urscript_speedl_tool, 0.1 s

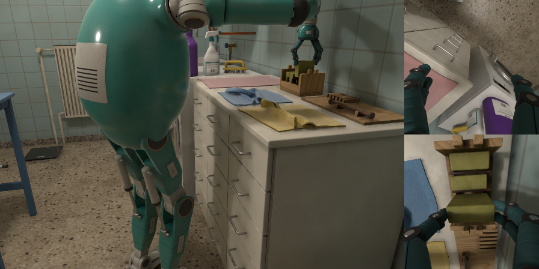R 439 135 1298, 1 100 1, 97 -1 23, 69, tips 0 -44 146, 12 41 147, -12 41 147. L -171 102 1601, 9 99 11, -77 0 64, 126, tips 0 75 145, 12 -74 147, -12 -74 147. Base. Camera 1133, 0 34 94, 100 1 0

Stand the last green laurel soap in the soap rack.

speedl(in_tool([0.001, 0.005, 0.056, 0.00, 0.00, 0.00]), a=5) # right
rq_move(146) # right
set_thumb([0.000, 0.000, 0.000]) # right
set_index([0.000, 0.000, 0.000]) # right
set_middle([0.000, 0.000, 0.000]) # right
speedl(in_tool([0.000, 0.000, 0.000, 0.00, 0.00, 0.00]), a=5) # left
rq_move(0) # left
set_thumb([0.000, 0.000, 0.000]) # left
set_index([0.000, 0.000, 0.000]) # left
set_middle([0.000, 0.000, 0.000]) # left
set_base([0.000, 0.000, 0.00])
